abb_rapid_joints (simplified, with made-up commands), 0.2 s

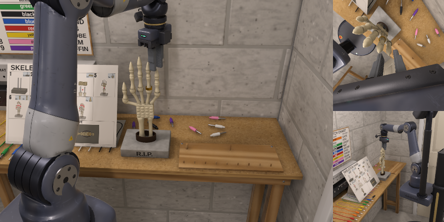R joints 11 25 67 0 88 -85, 515 -88 321, 0 0 -100, 96 -28 0, 25. Torso joints 508. Base. Camera -329 -404 674, 82 28 -50, 31 -95 -1
MoveAbsJ [11.0,25.2,66.5,-0.1,88.4,-85.0], v10, fine, tool0;
g_MoveTo 24.7;
Set_torso [507.7];
Set_base [0.0,0.0,0.0];

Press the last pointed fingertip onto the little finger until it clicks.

MoveAbsJ [11.1,22.7,63.1,-0.1,94.4,-85.1], v300, fine, tool0;
Set_base [0.1,0.2,0.0];
